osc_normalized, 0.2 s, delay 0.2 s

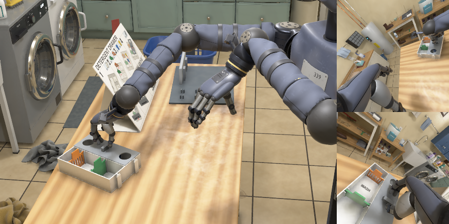R 701 -283 965, -1 -3 -100, 61 -79 2, 26, tips 15 25 124, 24 65 125, 6 66 125, -10 40 59, -21 39 53. L 466 65 1203, 0 0 -100, -100 0 0, 96, tips 15 12 123, 21 -106 124, 4 -106 125, -13 -107 122, -28 -104 102. Base. Camera 946 1132 1909, -27 -82 -51, -94 34 -4

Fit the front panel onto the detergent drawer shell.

[0.002, 0.003, 0.002, 0.000, 0.000, 0.000, 0.50, 0.000, 0.000, 0.000, 0.000, 0.000, 0.000, 0.000, 0.000, 0.000, 0.000, 0.000, 0.000, -0.003, -0.001, 0.018, 0.000, 0.000, 0.000, 0.000, 0.000, 0.000, -1.00, 0.000, 0.000, 0.000, 0.000, 0.000, 0.000, 0.000, 0.000, 0.000, 0.000, 0.000, 0.000, 0.000, 0.000, 0.000, 0.000, 0.000, 0.000]
